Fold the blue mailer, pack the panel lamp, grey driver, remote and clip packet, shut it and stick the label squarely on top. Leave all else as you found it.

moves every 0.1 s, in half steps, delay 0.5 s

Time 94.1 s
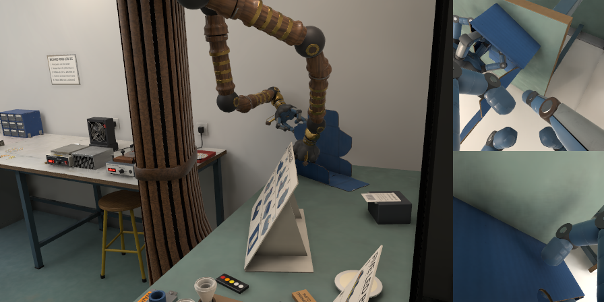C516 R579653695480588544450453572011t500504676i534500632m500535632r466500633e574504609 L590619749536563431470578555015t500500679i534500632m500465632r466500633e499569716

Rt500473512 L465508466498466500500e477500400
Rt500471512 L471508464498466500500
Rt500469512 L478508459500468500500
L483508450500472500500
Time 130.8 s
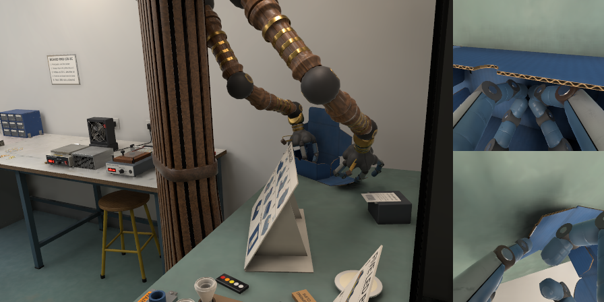C516 R629643636507585553487448585020t500495681i534500632m500535632r424500675e565533530 L592651699518594472405524518008t500513678i515500678m500485679r487501678e512544650

R474456542500496500500r495500501
R500468500500488500500r495500501
R531484456498482499500r495500501
R541516441497478501500r495500501
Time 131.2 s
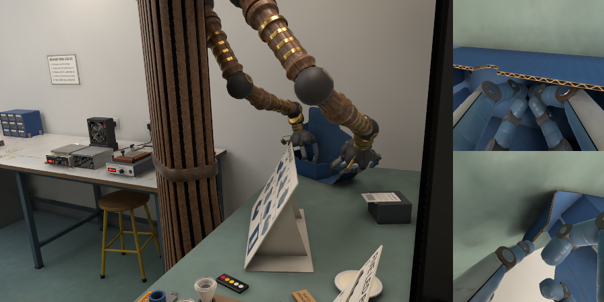C516 R627636639505575566487435575016t500499679i534500632m500535632r418500677e559533527 L592651699518594472405524518008t500513678i515500678m500485679r487501678e512544650

R537544447497478503500r494500500
R527564461496478505500r494500500
R519576471494476504500r495500500
R510582478493476502500e538526559
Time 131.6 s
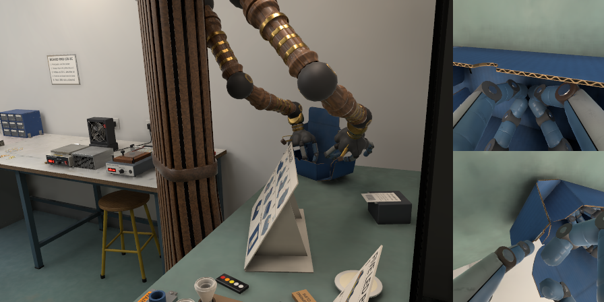C516 R622625646503575566484435574016t500499679i534500632m500535632r411500678e563529525 L592651699518594472405524518008t500513678i515500678m500485679r487501678e512544650

R502576484493480502500e535522556
R497546490496488500500
R497516497
hold
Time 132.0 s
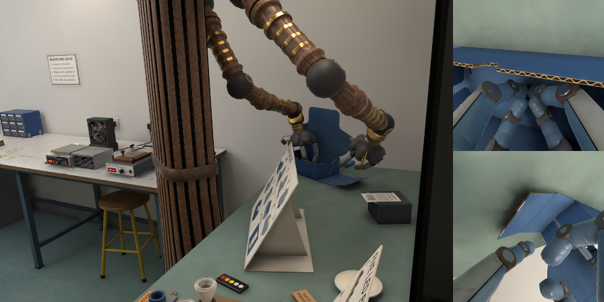C516 R630633634490576564473436572015t500500679i534500632m500535632r404500679e569529529 L592651699518594472405524518008t500513678i515500678m500485679r487501678e512544650

hold
R489514513
R479526527
R474512535
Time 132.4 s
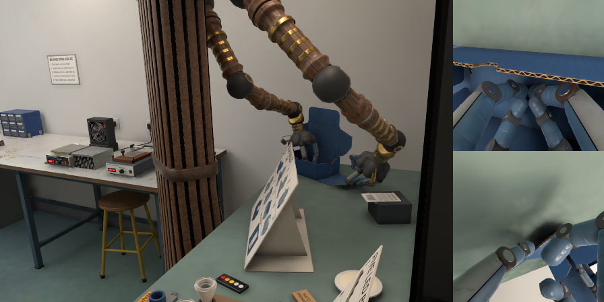C516 R631648630479577560464437569015t500500679i534500632m500535632r401500679e575534540 L592651699518594472405524518008t500513678i515500678m500485679r487501678e512544650

R473486537
R476466531e504484482
R481452523e509476476
R480448518e505476474
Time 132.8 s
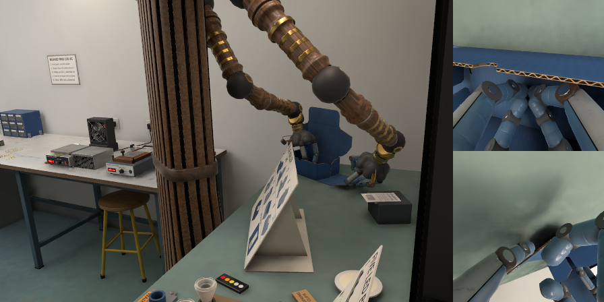C516 R630650631479578559464438569015t500500679i534500632m500535632r400500679e575535541 L592651699518594472405524518008t500513678i515500678m500485679r487501678e512544650

R479448522e504478478
R475448527
R472448534
R467450543501502503500
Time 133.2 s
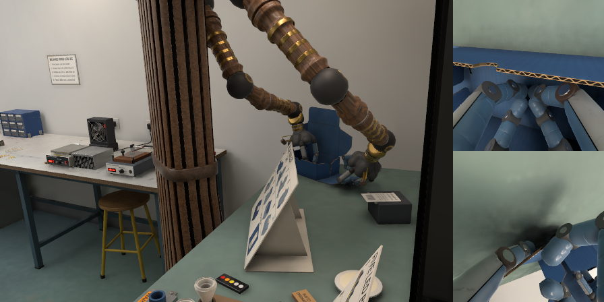C516 R625650638480578559464438569015t500500679i534500632m500535632r400500679e574535540 L592651699518594472405524518008t500513678i515500678m500485679r487501678e512544650

R462454552501506503500
R462464552502516501500
R465476549502526501500e481504489
R467484543502532501500
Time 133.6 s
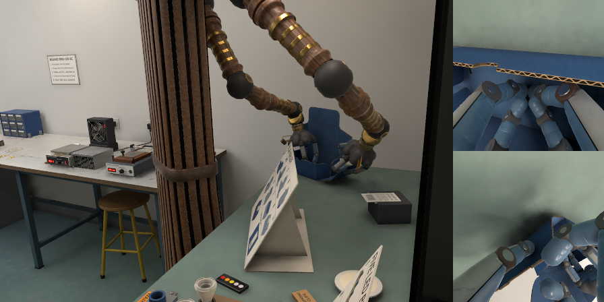C516 R621637643480578559464438570016t500499679i534500632m500535632r401500679e576529534 L592651699518594472405524518008t500513678i515500678m500485679r487501678e512544650

R471490538504536501500
R471496538504536501500
R471500538503536503500
R473502539502536501500
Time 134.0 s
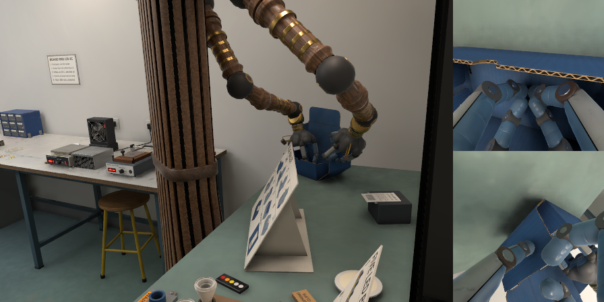C516 R614628653483578560469438572015t500499679i534500632m500535632r400500679e575527532 L592651699518594472405524518008t500513678i515500678m500485679r487501678e512544650

R480498531502532501500e425552517
R504468501500510500500e500492489
R531440469498484499500e572430461
R552438451498472499500e602400455
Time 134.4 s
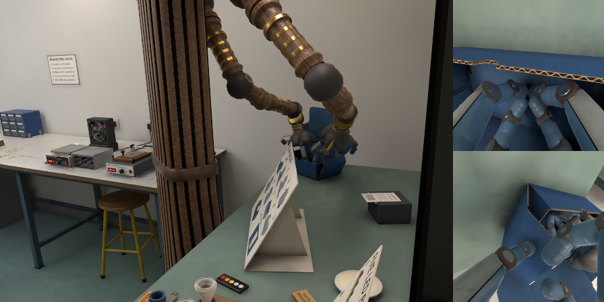C516 R608625661499577564488436576014t500500678i534500632m500535632r401500679e565533530 L592651699518594472405524518008t500513678i515500678m500485679r487501678e512544650

R563452446498474499500
R562482438500484500500
R552512430500492500500
R544532433500484500500
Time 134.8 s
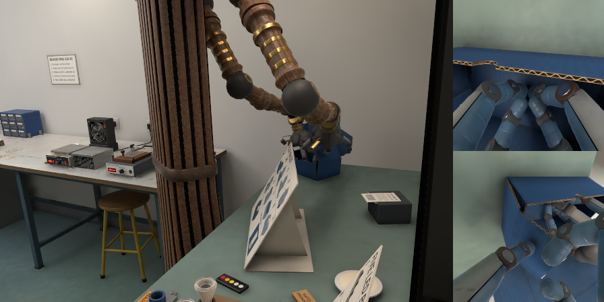C516 R605623666511576564504435576015t500500679i534500632m500535632r401500679e554541532 L591651699519594472405524518008t500513678i515500678m500485679r487501678e512544650

R539542442498472499500
R538554448498468499500
R535564453500468500500
R531576458499470502500
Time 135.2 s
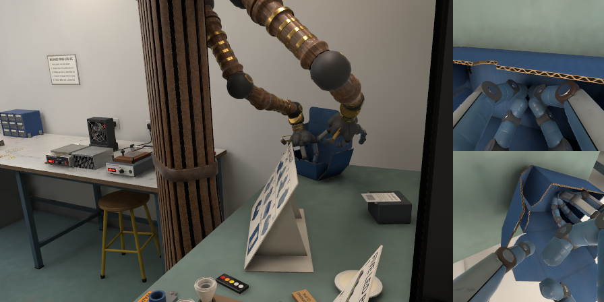C516 R617613654500577564491436577015t500500679i534500632m500535632r401500679e571521524 L592651699518594472405524518008t500513678i515500678m500485679r487501678e512544650

R528584466499470502500
R528588483499474502500
R526586499497478501500e544540593
R515556506497486501500e535520566
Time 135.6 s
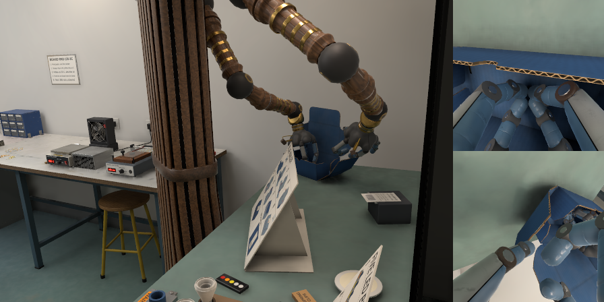C516 R626622640489577563477437574015t500500679i534500632m500535632r401500679e576519525 L592651699518594472405524518008t500513678i515500678m500485679r487501678e512544650

R505520504e514506525
hold
hold
hold
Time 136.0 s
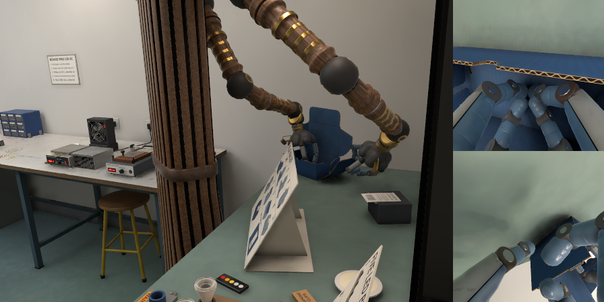C516 R632638633476576560464435567015t500500679i534500632m500535632r401500679e581529539 L592651699518594472405524518008t500513678i515500678m500485679r487501678e512544650

hold
R491516514499496502500
R481530527500492504500
R475522540502494505500
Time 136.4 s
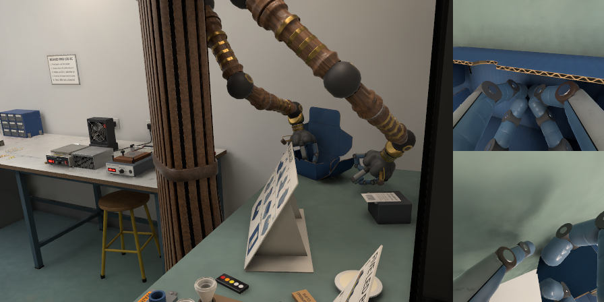C516 R635648633470576558460435564015t500500679i534500632m500535632r401500679e585532548 L592651699518594472405524518008t500513678i515500678m500485679r487501678e512544650

R471506545503498503500
R468496546505494504500e502508518
R468494546507490505500e507506526
R470492546507486503500e510508531
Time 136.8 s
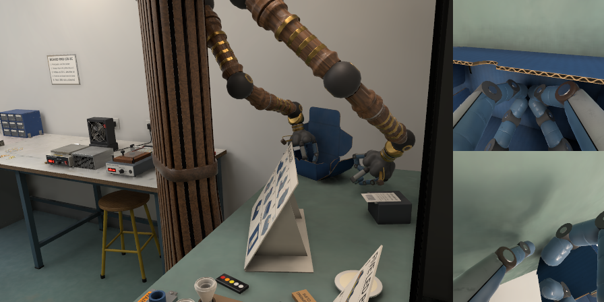C516 R635648633470576557459435565015t500500679i534500632m500535632r401500679e586533549 L592651699518594472405524518008t500513678i515500678m500485679r487501678e512544650

R469492548506484502500e513506535
R472492547506482502500e516506538
R474492546508480501500e516508542
R476492540510480502500e516508544
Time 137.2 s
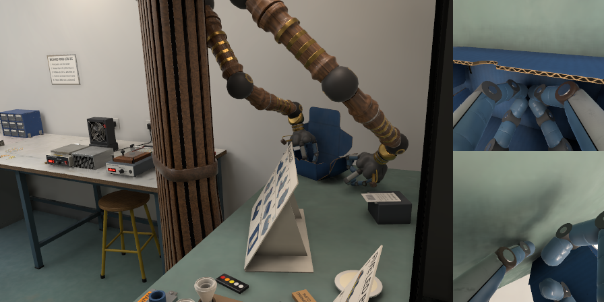C516 R628652643463573558459432560015t500500679i534500632m500535632r401500679e586536555 L592651699518594472405524518008t500513678i515500678m500485679r487501678e512544650

R480490535511480504500
R481490534509482505500
R483490534507484505500
R482492532504488501500
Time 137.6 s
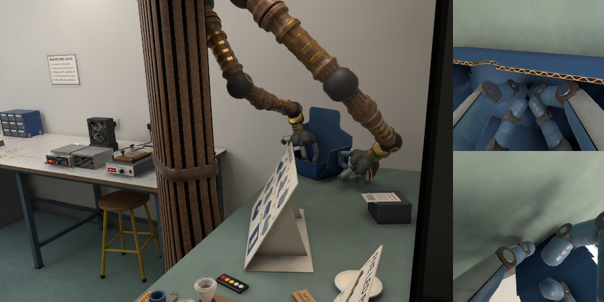C516 R622650653455569556454428552015t500500679i534500632m500535632r401500679e589537562 L592651699518594472405524518008t500513678i515500678m500485679r487501678e512544650

R481492529500494500500
R480492525496498499500
R480492518494500498500e508492495
R488494510494500498500e508492496
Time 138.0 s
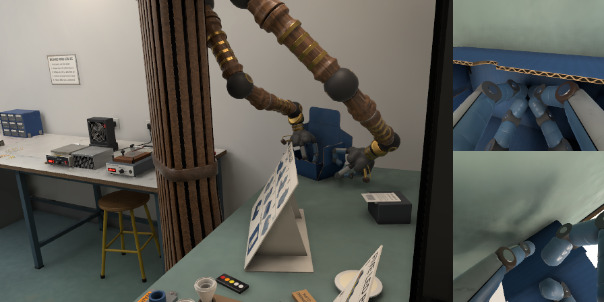C516 R617648661445564554449423539015t500500679i534500632m500535632r401500679e592539572 L592651699518594472405524518008t500513678i515500678m500485679r487501678e512544650

R496498505e504498501
hold
hold
R494492500487500500500
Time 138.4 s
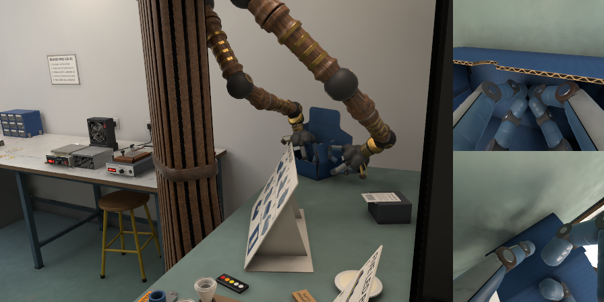C516 R614646666441562551448422535015t500500679i534500632m500534632r401500679e593539576 L592651699518594472405524518008t500513678i515500678m500485679r487501678e512544650

R489486500475500497500
R490488505474500488500
R492496505481500478500e525464477
R492506504493500472500e511474466
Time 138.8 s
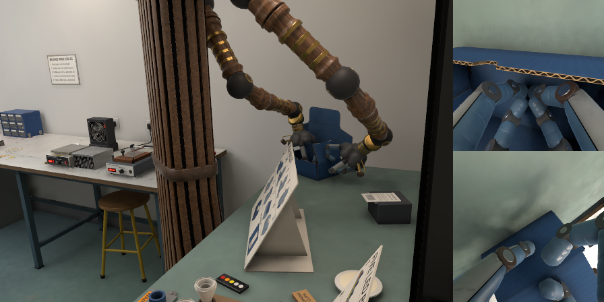C516 R612646668442564549447424537015t500500679i534500632m500535632r401500679e594538575 L592651699518594472405524518008t500513678i515500678m500485679r487501678e512544650

R490514505505498470500
R489516507509498469500r500503500 Lt500503502r496497501
R489516507510498472500r500504500 Lr494496502
R491512507506496479500r500505499 Lt500505502r493495503
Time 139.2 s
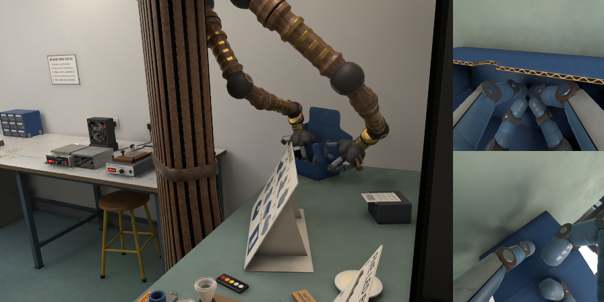C516 R611644668444572540444431546015t500500679i534500632m500534631r400500679e598533573 L592651699518594472405524518008t500513678i515500678m500485679r487501678e512544650

Lt500509504r491498505
Lt500513506r490501505
Lt500517508r490504505
hold
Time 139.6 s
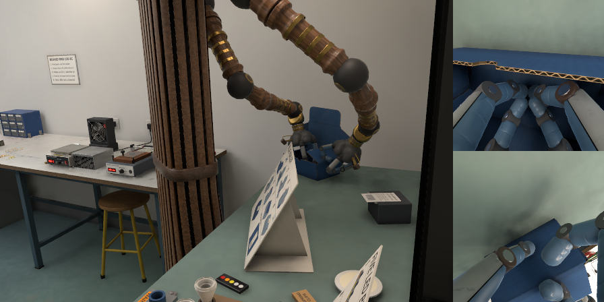C516 R611647668458581542434442547016t500500679i534500632m498535631r400499679e596531565 L592651699518594472405524518008t500512678i515500678m500485679r487501678e512544650

hold
L496496499
L496474500
L494452500499502497500t500500501r501501501
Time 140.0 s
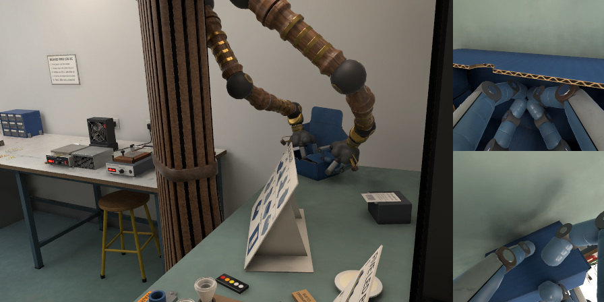C516 R611648668463581545431444545016t500500679i534500632m497535629r400502678e594532562 L591651699518594472405524518006t500511676i515500678m500485679r488497677e512544650

R494506500r500495501 L494432498498506493500t500490497r506500498e494484476
Rr500492502 L491424495499510487500t500491496r506499498e486484474
Rr501490502 L491450497498508489500
hold
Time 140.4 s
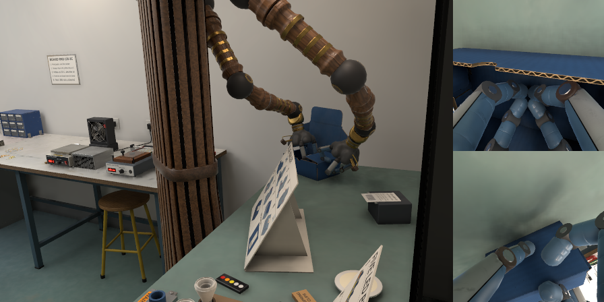C516 R611648669463582545430444545016t500500679i534500632m498536629r400502678e594532562 L591650699518594472405524518011t500516679i515500678m500485679r484500679e512544650

Rr502501501
R499500502500500500500r501509499 L499500502500500500500
L497498501
Rr498506498
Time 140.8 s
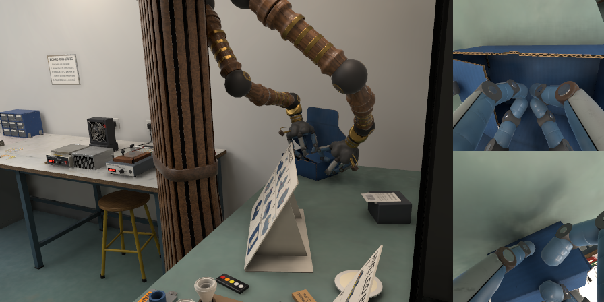C516 R611648669464582544430445545017t500500679i534500632m498536630r400500679e595531562 L591639699521593471406527521011t500516680i515500678m500485679r484501680e509541645

R496502500r496503498
Rr495502498
Rr496500498
R498506499498498495500r498498499 L501514503499498504500
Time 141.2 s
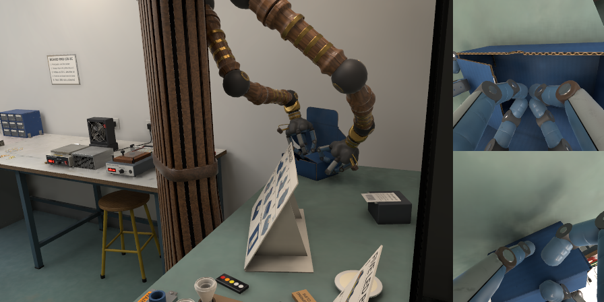C516 R611647669463582544430444545017t500500679i534500632m499536631r402496680e595531562 L590635698523592470408531523010t500515679i515500678m500485679r485500679e508541644

R496512499497498490500r501496501 L504530501499494508500
L499502497499500502500
R494510498r504500502 L492454493499510487500e483494483
Rr506503503 L489448494499510485500e482492480
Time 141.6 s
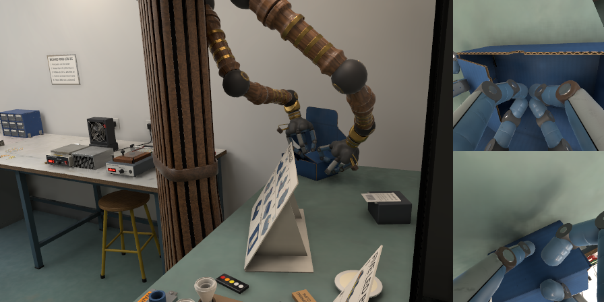C516 R611647669463582544430444545017t500500679i534500632m499536632r400502678e595531562 L590635698523592470408531523010t500515679i515500678m500485679r485500679e508541644

R494510500498498495500r507504503 L493476497
Rr506504502 L498496499
Rr503503500 L499500502
Rr500502499
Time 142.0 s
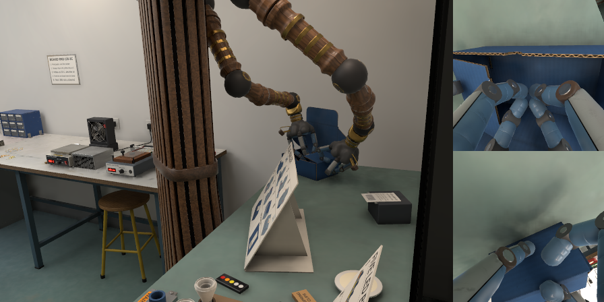C516 R611648668465583544429446545018t500500679i534500632m498537631r398498678e595531561 L591638698521593469407528522010t500515679i515500678m500485679r485500679e509542645

hold
L496496499500504496500t500491501i503500489m500497488r497500488
L493492495500512487500t500487501i514500465m500486464r486500463
L490490492503520482500t500488499i518500460m500481459r481500459
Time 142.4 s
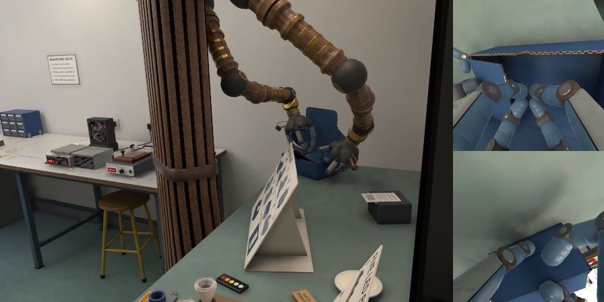C516 R611648668465583544429446545018t500500679i534500632m497537631r403501681e595531561 L590631697526591468410535526010t500515679i515500678m500485679r485500679e506540643

L488488491502522477500t500492498m500482471r482500471
L489488489502522477500t500495498
L489488489502522477500i506500497m500494497r494500497e468510501
L491488490503520475500t500499500i503500496m500497496r497500496e470508501
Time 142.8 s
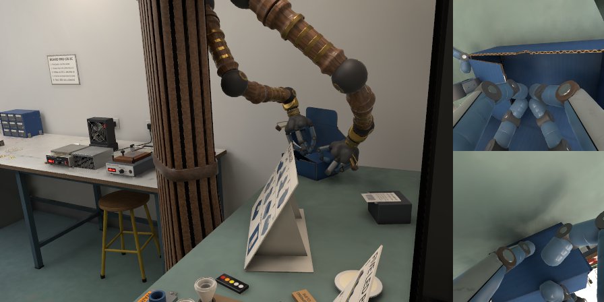C516 R611648668465583544429446545018t500500679i534500632m498538631r403502680e595531561 L590631697527591468410536527008t500513679i514500676m500486677r486500677e506541643

L491490490503520475500i502500496e467510503
L491490490505522476500t500501500
L491490490505520476500e471510504
L490490492505520476500e488498493
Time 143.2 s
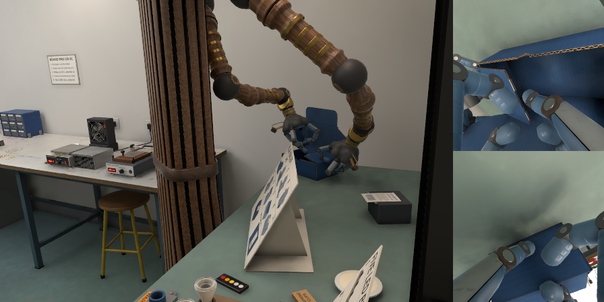C516 R611648668465583544429446545018t500500679i534500632m498538631r403502680e595531561 L588628695535587465422548541012t500501679i531500636m500469636r469500636e497544643

L490490492506520477500e503488486
L491490490506520477500e508486484
L492490488506520477500e509486486
L491490490506520477500e511486487
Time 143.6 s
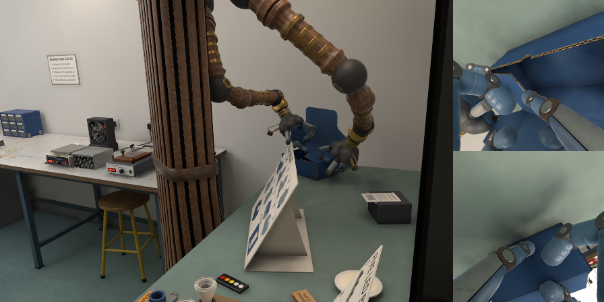C516 R611648668465583544429446545018t500500679i534500632m498538631r403502680e595531561 L587626692544581461440559554014t500500679i534500632m500466632r466500632e489546643

L493490491506518477500e513488488
L492492493506516479500e512490492
L495494496504510489500e508494496
hold
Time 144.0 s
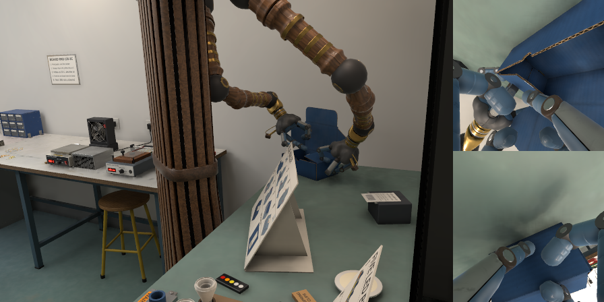C516 R611648668465583544429446545018t500500679i534500632m498538631r403502680e595531561 L586623689552574457460565564015t500500678i534500632m500466632r466500632e487544641

hold
hold
hold
hold
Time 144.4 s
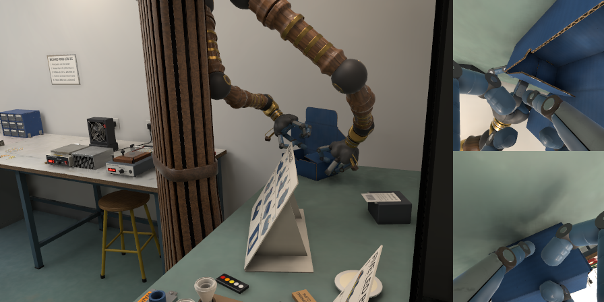C516 R611648668465583544429446545018t500500679i534500632m498538631r403502680e595531561 L585621687557568454479567571015t500500678i534500632m500466632r466500632e489541638

L498500499
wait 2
L511506481
L524516464e504490489
L522528463500498500500e508490490
L515538476e505498498
L505542491501498498500e504506508
